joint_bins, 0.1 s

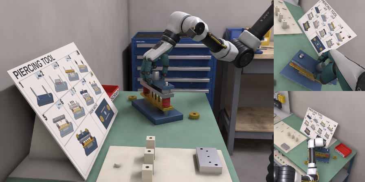R joints 21 24 100 16 -84 14, 531 -378 988, 0 0 -100, 98 -20 0, 34, tips 15 23 124, 24 71 125, 7 71 125, -10 40 59, -21 40 54. Torso joints 427. Base. Camera 1125 381 1263, -53 -79 -31, -83 56 -2

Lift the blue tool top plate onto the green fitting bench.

130 129 130 129 125 128 51 128 128 128 128 128 128 128 128 128 128 128 128 128 128 128 128 128 128 128
